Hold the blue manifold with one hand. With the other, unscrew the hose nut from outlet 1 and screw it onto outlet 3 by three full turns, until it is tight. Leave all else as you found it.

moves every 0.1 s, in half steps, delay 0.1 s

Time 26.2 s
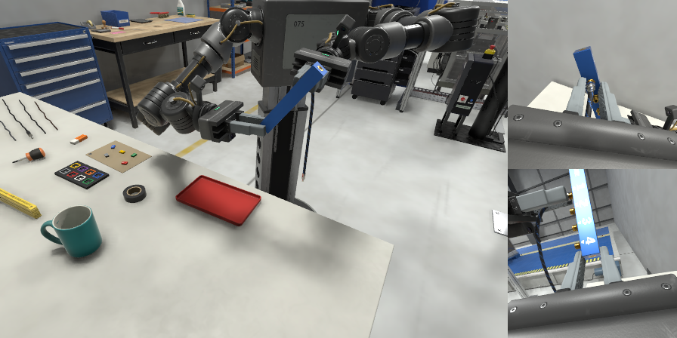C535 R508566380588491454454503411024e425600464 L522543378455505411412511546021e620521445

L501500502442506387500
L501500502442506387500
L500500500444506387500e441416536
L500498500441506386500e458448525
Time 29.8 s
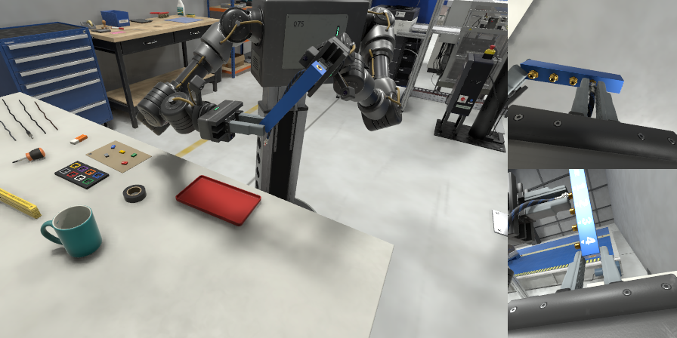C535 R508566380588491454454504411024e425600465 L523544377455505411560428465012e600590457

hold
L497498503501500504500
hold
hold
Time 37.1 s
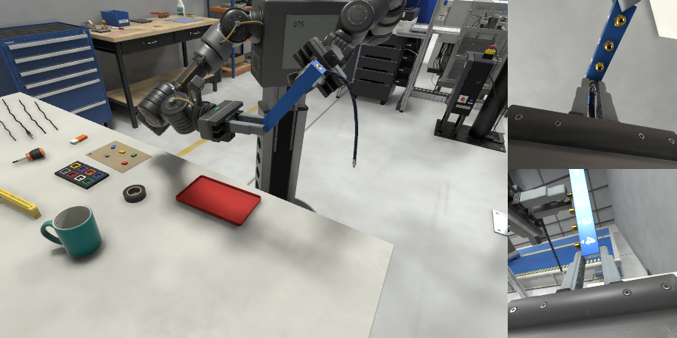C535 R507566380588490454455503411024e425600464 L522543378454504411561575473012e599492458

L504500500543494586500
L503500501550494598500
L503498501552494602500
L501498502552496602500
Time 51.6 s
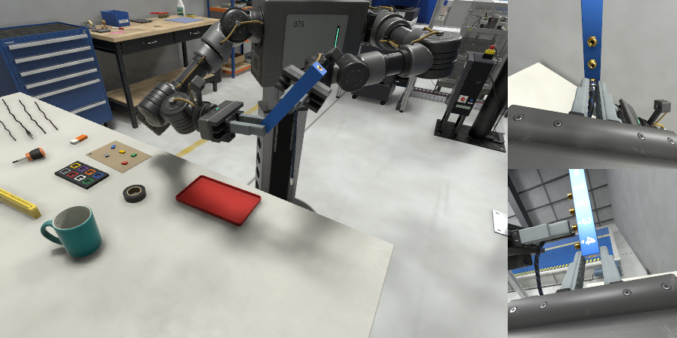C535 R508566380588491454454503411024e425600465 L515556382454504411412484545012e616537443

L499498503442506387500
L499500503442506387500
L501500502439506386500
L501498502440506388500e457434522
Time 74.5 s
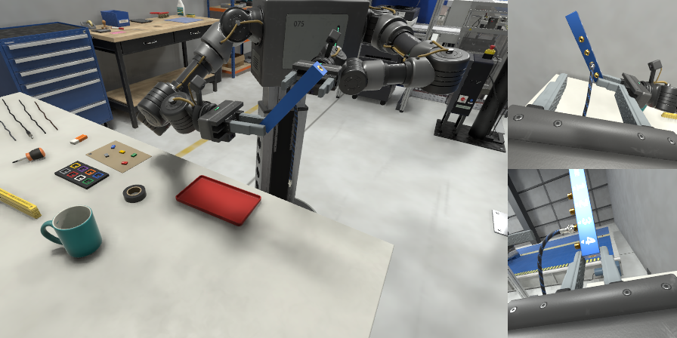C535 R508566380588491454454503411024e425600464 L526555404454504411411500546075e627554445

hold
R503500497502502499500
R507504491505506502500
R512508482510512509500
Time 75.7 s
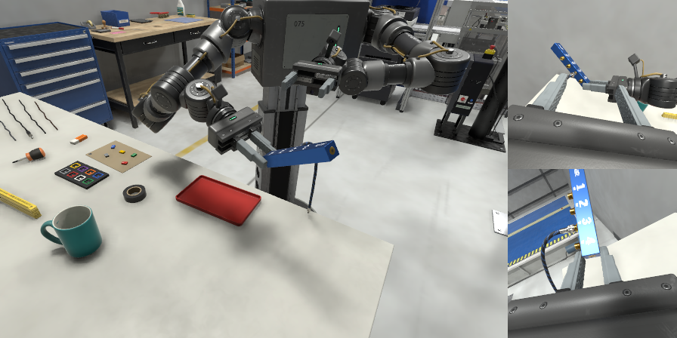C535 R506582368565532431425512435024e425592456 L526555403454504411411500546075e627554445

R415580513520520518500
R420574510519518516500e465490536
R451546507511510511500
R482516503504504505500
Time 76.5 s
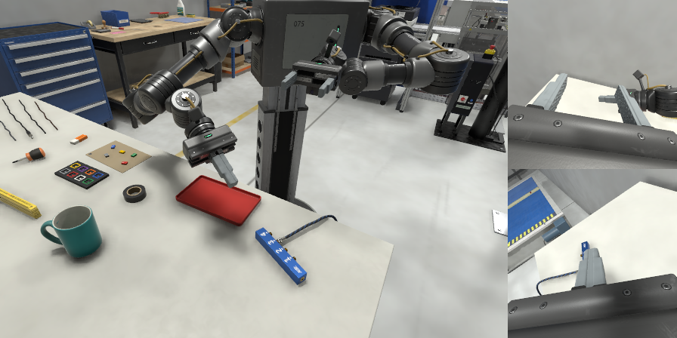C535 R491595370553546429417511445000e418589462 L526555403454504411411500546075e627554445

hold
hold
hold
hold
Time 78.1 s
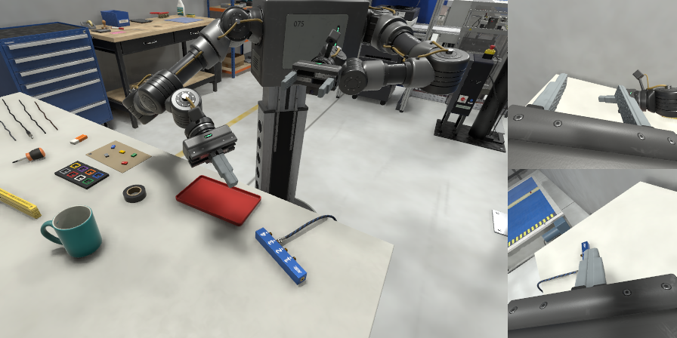C535 R491595370553546429417511445000e418589462 L526555403454504411411500546075e627554445

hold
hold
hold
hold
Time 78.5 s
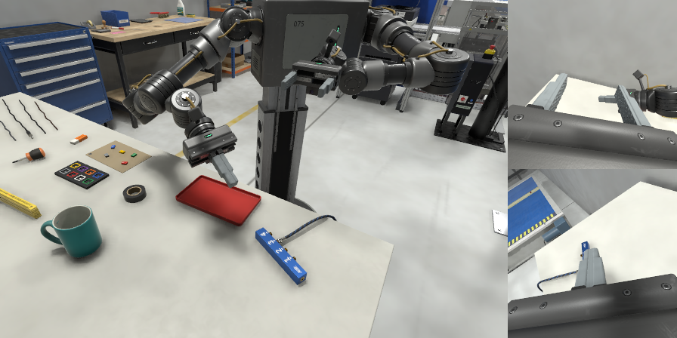C535 R491595370553546429417511445000e418589462 L526555403454504411411500546075e627554445

hold
hold
R510510494504500505518
R526524485511498511536
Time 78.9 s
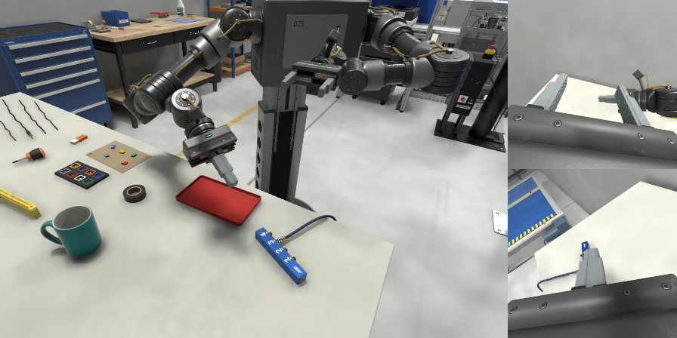C535 R491596370553547430417511445000e418589461 L526555404454504411411500546075e627554445

R545542473519498516500
R559556465525498525540
R571564461531498529530
R574566460532496530517e595456393
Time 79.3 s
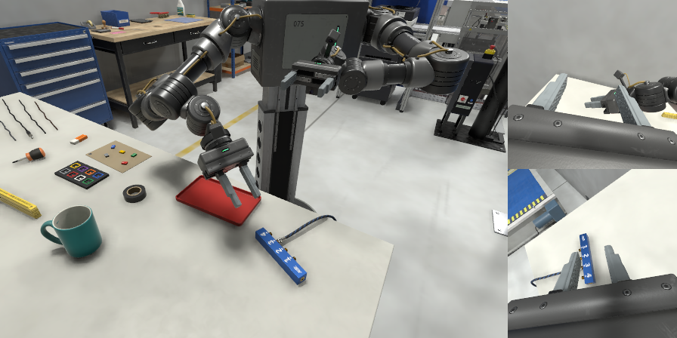C535 R502606364546565439417507445052e432587445 L526555403454504411411500546075e627554445

R577566461532496530500e595438397
R572564460532496530500e600426404
R563556464528498527500e601428419
R555548470525498525500e598430433
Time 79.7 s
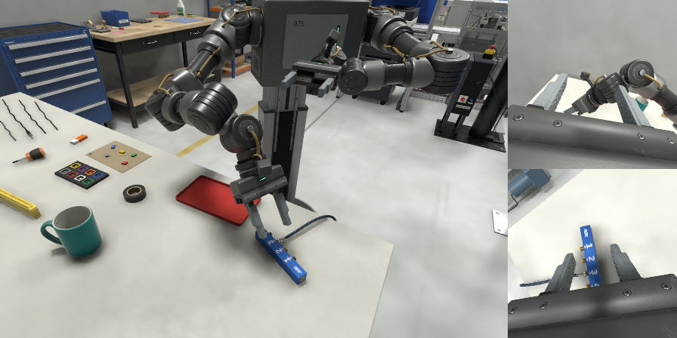C535 R517619356532584456417503444055e452574426 L526555403454504411411500546075e627554445

R539536480518500519500e578446454
R526522485512500513500
R512512493
hold
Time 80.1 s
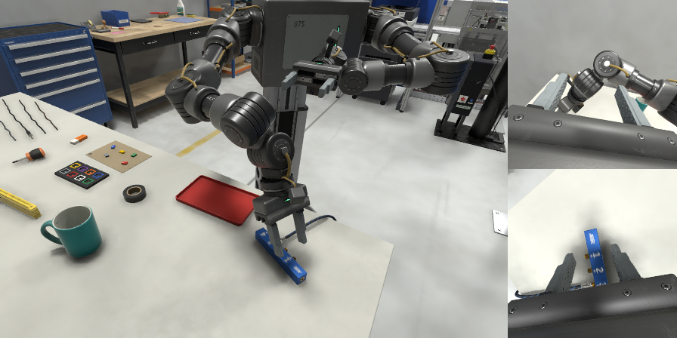C535 R523625352524590465417500444055e464567420 L526555403454504411411500546075e627554445

R501500502500500500500
R501500502
hold
hold
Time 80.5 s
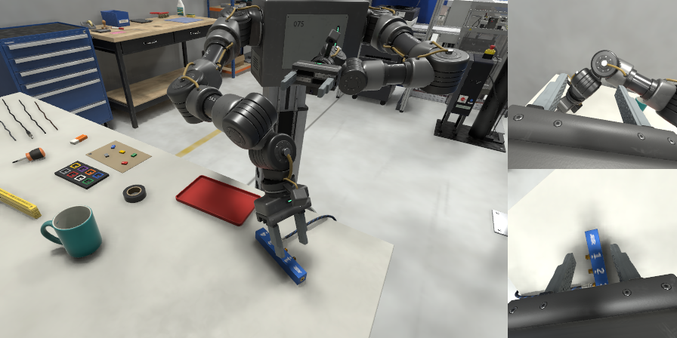C535 R523625352524590465417500444055e464567420 L526555403454504411411500546075e627554445

R502520495500500500493
R504542488501500502487
R509558484
R512556480500500500500
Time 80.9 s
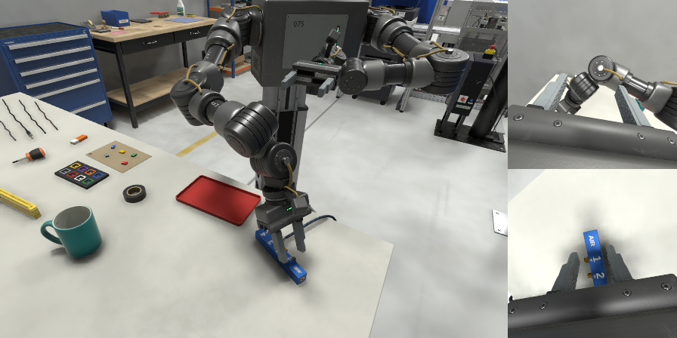C535 R524632350523591465418500443042e467569420 L526555403454504411411500546075e627554445

R509548484
R506534489
hold
R502504499500500500497
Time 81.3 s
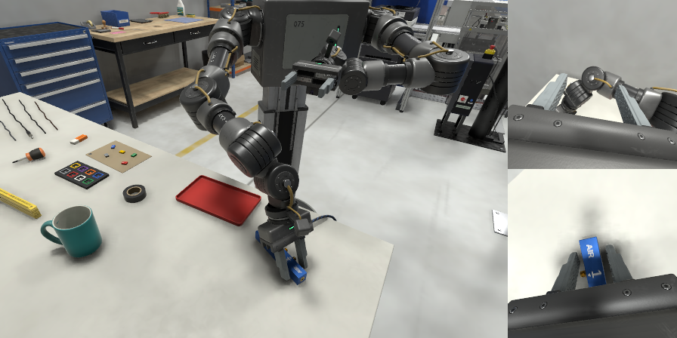C535 R525639348524591465418500443042e471572420 L526555403454504411411500546075e627554445

R500500500500500500497
R500500500
R500500500500500500461
hold
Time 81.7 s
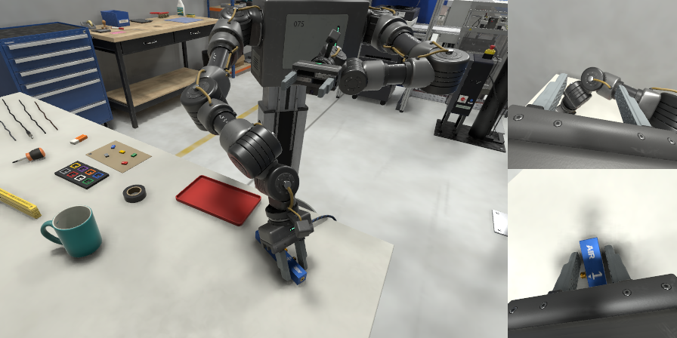C535 R525639348524591465418500443025e471572420 L526555403454504411411500546075e627554445

hold
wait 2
R496480500
R489462500
R470442495500504500500
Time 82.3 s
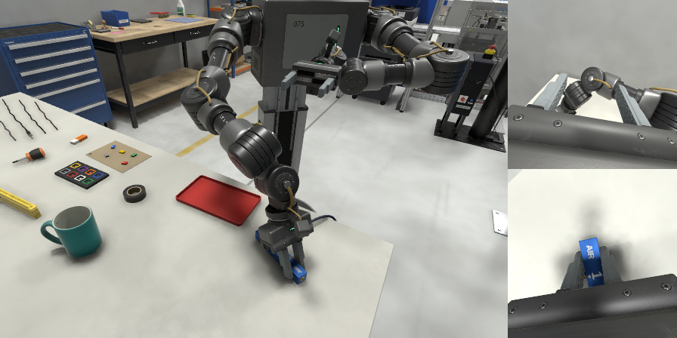C535 R525637348524591465417500444024e470570420 L526555403454504411411500546075e627554445

R448436493500508500500
R418442488500514500500
R396456483500518500500
R386472483502520499500
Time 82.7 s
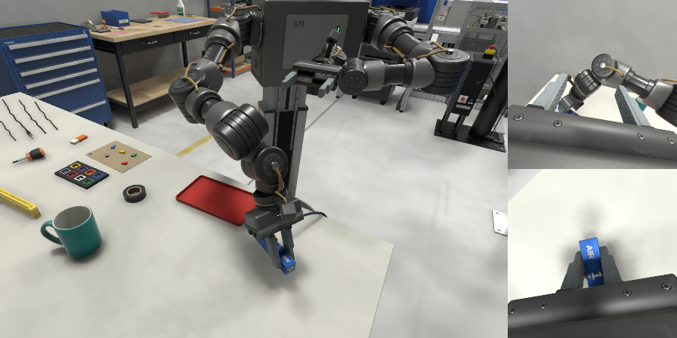C535 R513626346521591463414500449024e460565420 L526555403454504411411500546075e627554445

R384476484503520501500
R384486490501518502500
R384494495501518502500
R382506502500516500500
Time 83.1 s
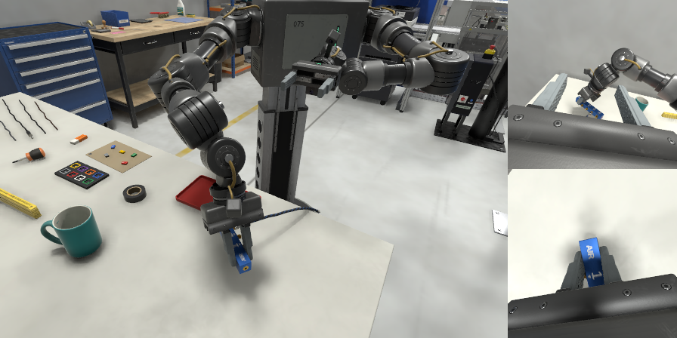C535 R489623343516591461408500461024e449562424 L526555403454504411411500546075e627554445

R384512506500514500500
R385520509501514502500
R392524511501514502500
R413530509500510500500
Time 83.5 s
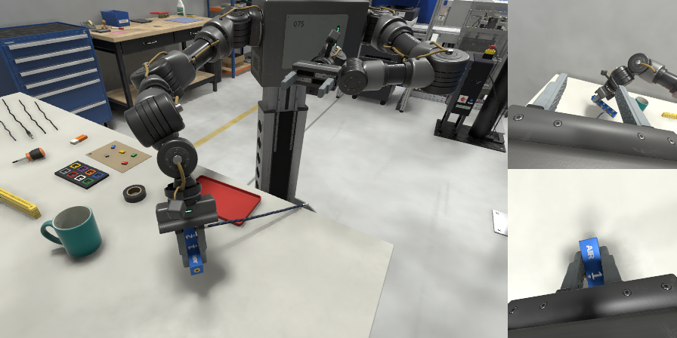C535 R466626343512591460404500471024e438563429 L526555403454504411411500546075e627554445

R436534506500506500500
R460532503
R475526501
R490514502
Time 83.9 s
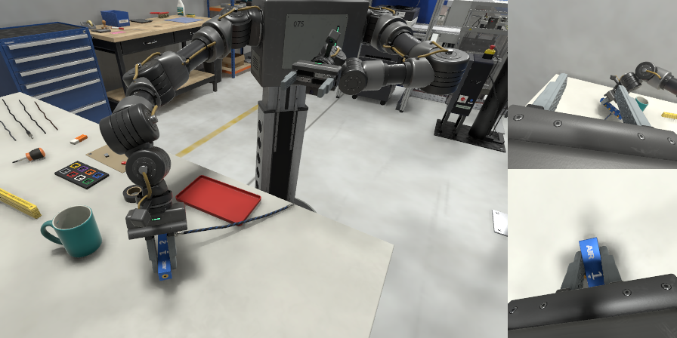C535 R454633344511591459403500474024e435565432 L526555403454504411411500546075e627554445

hold
hold
hold
R503498501502500499500
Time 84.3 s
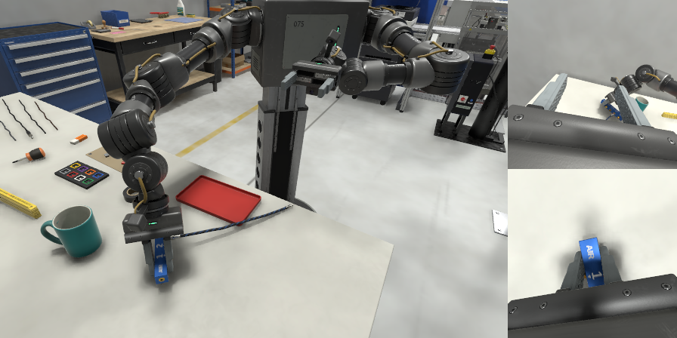C535 R453634344510591459403500475024e435565432 L526555403454504411411500546075e627554445

hold
hold
hold
hold
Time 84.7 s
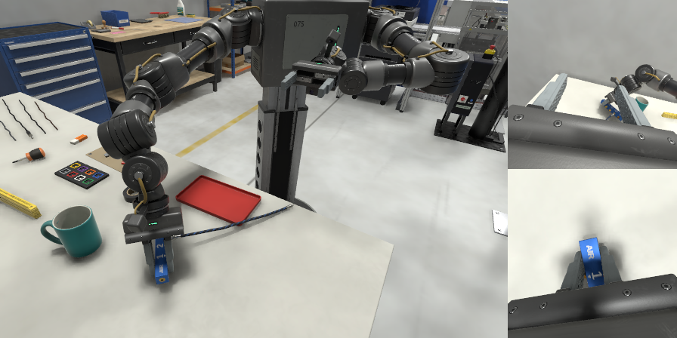C535 R454634344511591459403500474024e435565432 L526555403454504411411500546075e627554445

hold
R499496503
hold
R501496502
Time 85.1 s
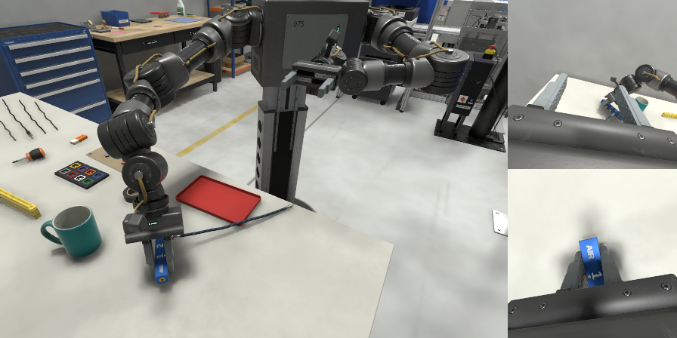C535 R454634344511591459403500475024e435565432 L526555403454504411411500546075e627554445

hold
hold
hold
hold
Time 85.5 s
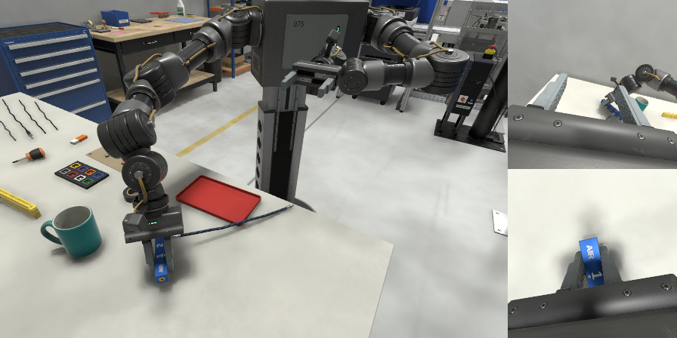C535 R454634344511591459403500475024e435565432 L526555403454504411411500546075e627554445

hold
hold
hold
hold
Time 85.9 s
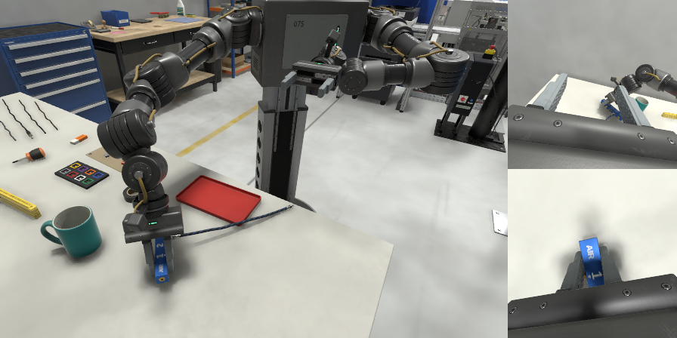C535 R454634344511591459403500475024e435565432 L526555403454504411411500546075e627554445

hold
hold
hold
hold
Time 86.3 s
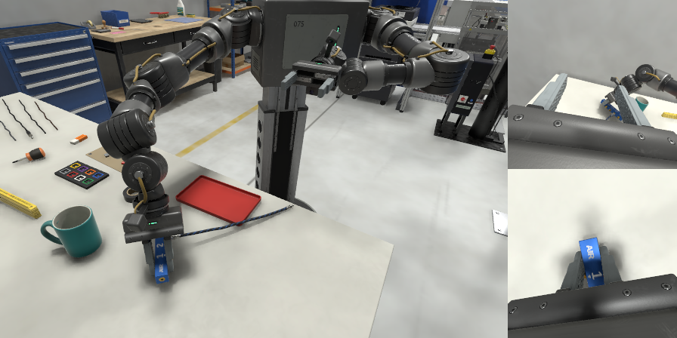C535 R454634344511591459403500474024e435565432 L526555403454504411411500546075e627554445

hold
hold
hold
R501508502
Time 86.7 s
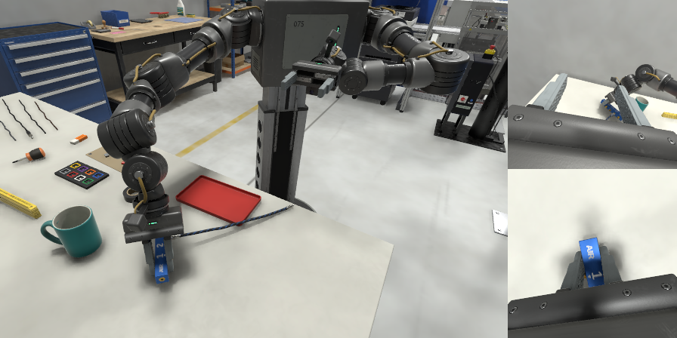C535 R454634344511591459403500474024e435565432 L526555403454504411411500546075e627554445

R501520502
R501526502
R500520500
R499510503
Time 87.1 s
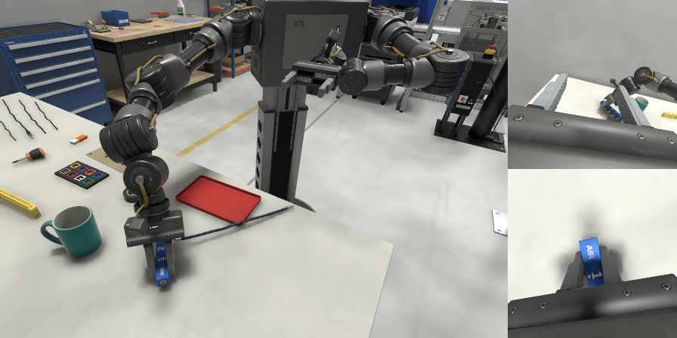C535 R454638344511591459403500475024e436567432 L526555403454504411411500546075e627554445

hold
hold
R501498502
hold
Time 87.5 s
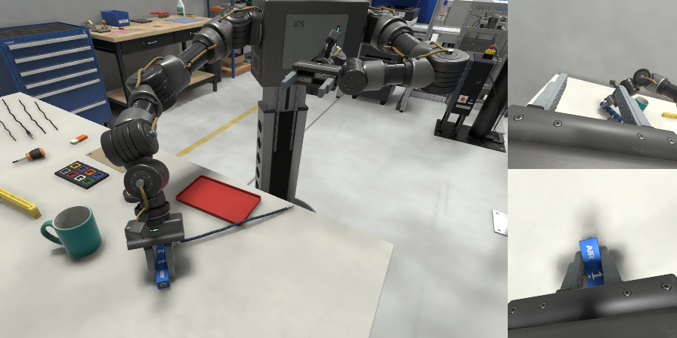C535 R454639344511591459403500475024e436567432 L526555403454504411411500546075e627554445

hold
hold
hold
hold
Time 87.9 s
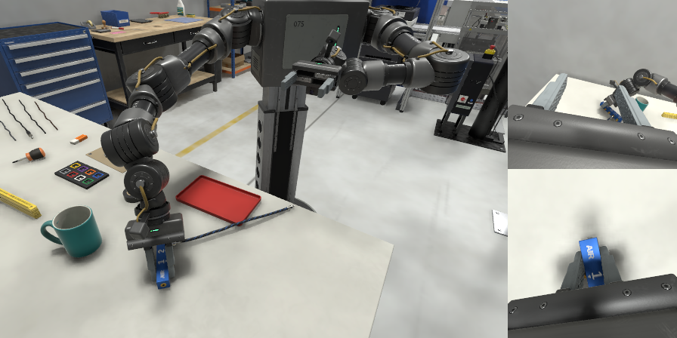C535 R454639344511591460403500474024e436567432 L526555403454504411411500546075e627554445

hold
hold
hold
R500498500500500500516
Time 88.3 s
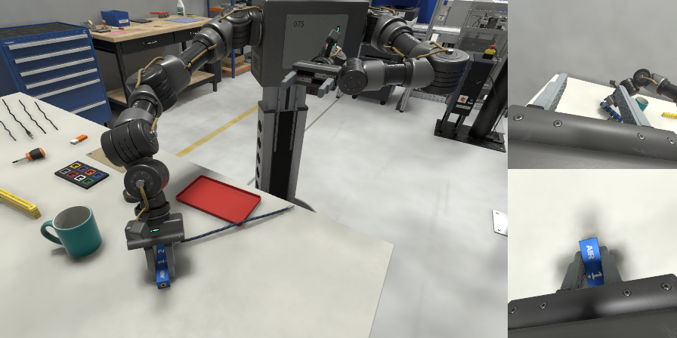C535 R454639344511591459403500474024e436567432 L526555403454504411411500546075e627554445

hold
hold
R501500502
R501498502500500500504
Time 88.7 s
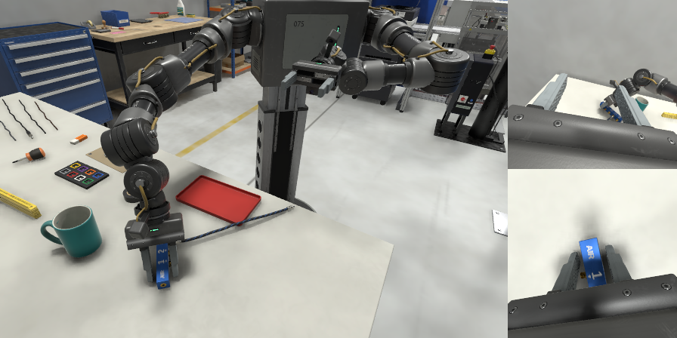C535 R454639344511591459403500475040e436567432 L526555403454504411411500546075e627554445

R499482509
R496460521500500500515
R497438540
R500426558500500500515
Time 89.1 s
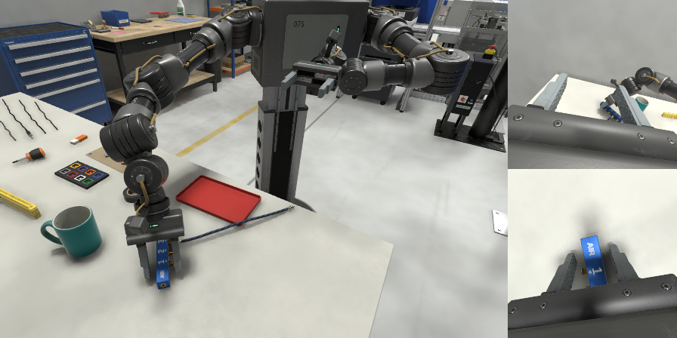C535 R453634347511591459403500475059e430565435 L526555403454504411411500546075e627554445

R504424569
R505430571500500500507
R506446558e459472532
R504462543e471470520
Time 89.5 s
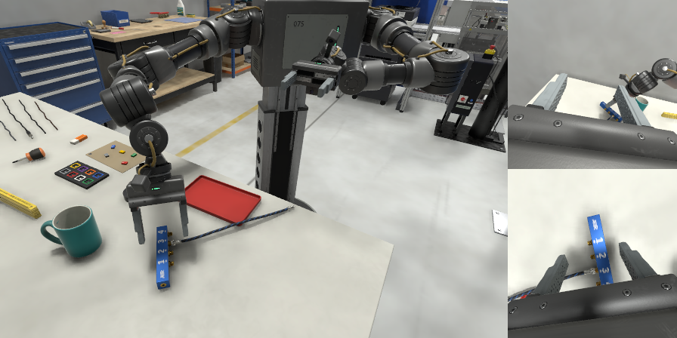C535 R454620360510590458403499475080e419560443 L526555404454504411411500546075e627554445

R503480525e485480510
R502492510e496492501
Re501496497
hold
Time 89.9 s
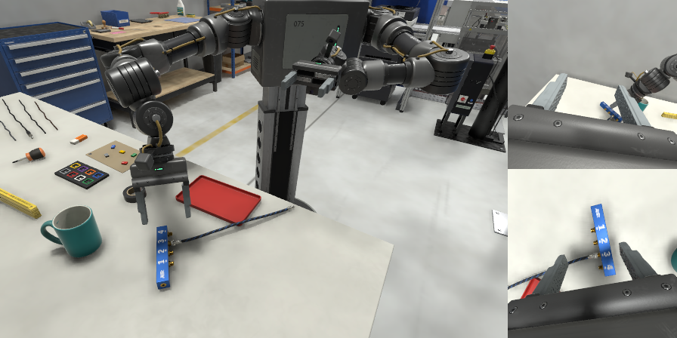C535 R454616364510591459403500475080e417558444 L526555403454504411411500546075e627554445

hold
hold
hold
hold
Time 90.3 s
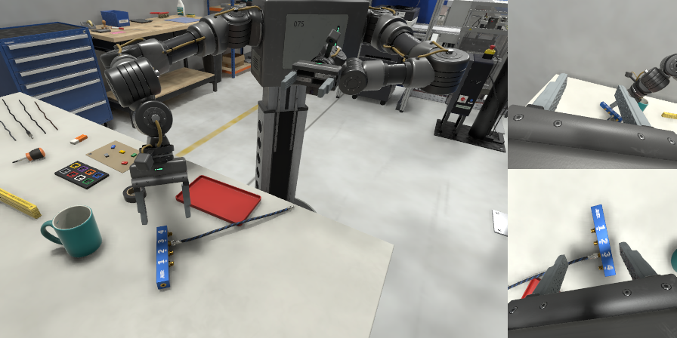C535 R454616364511591459403500475080e417557444 L526555403454504411411500546075e627554445

hold
hold
hold
hold
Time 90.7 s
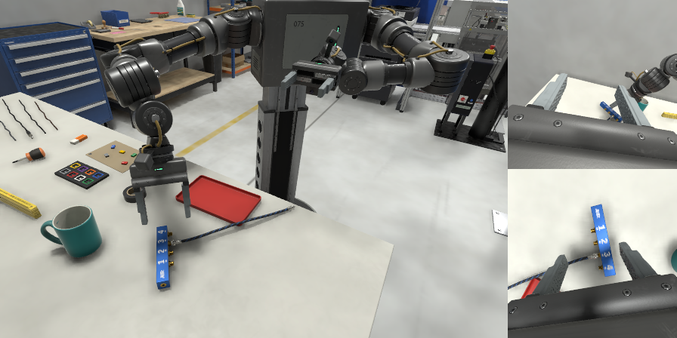C535 R454616364511591459403500475080e417557444 L526555403454504411411500546075e627554445

hold
hold
hold
hold
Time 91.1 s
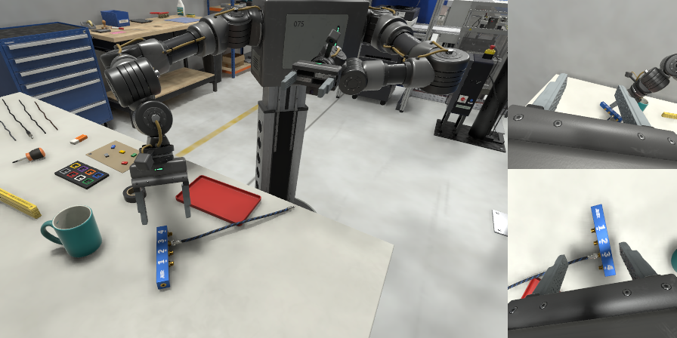C535 R454616364511591459403500475080e417557444 L526555403454504411411500546075e627554445

hold
hold
hold
hold
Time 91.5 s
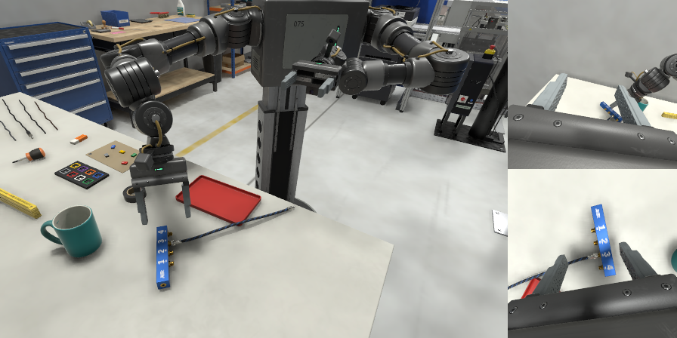C535 R454616364511591459403500475080e417557444 L526555403454504411411500546075e627554445

hold
hold
hold
hold
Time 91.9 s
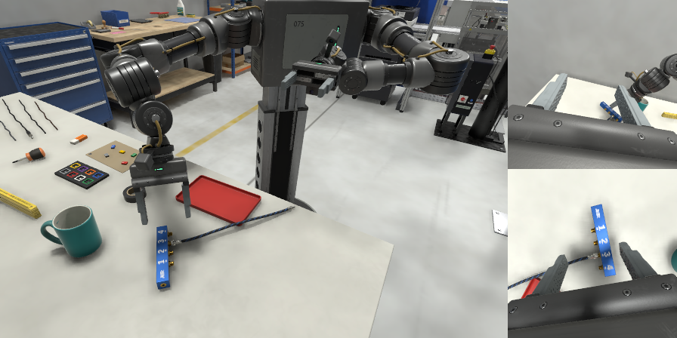C535 R454616364511591459403500475080e417557444 L526555403454504411411500546075e627554445

hold
hold
hold
hold
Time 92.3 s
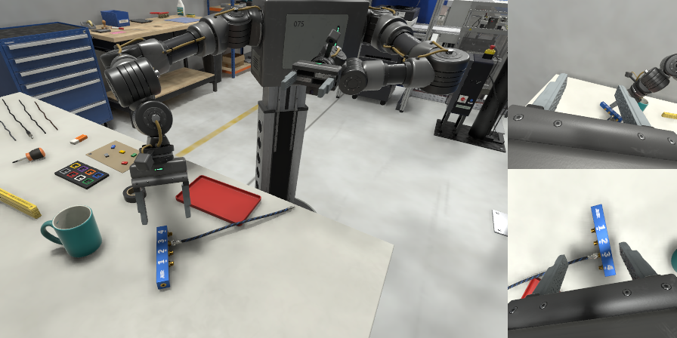C535 R454616364511591459403500475080e417557444 L526555403454504411411500546075e627554445

hold
hold
hold
hold
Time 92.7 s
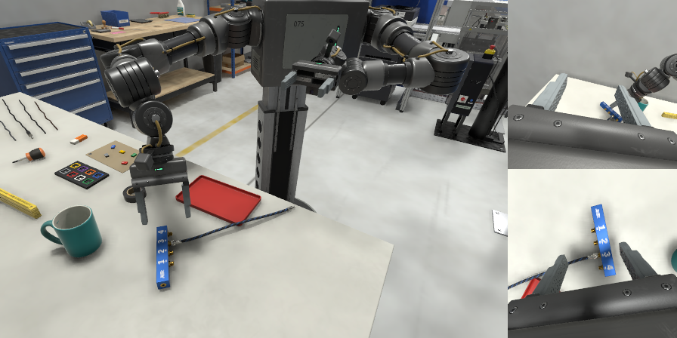C535 R454616364511591459403500475080e417557444 L526555403454504411411500546075e627554445

hold
hold
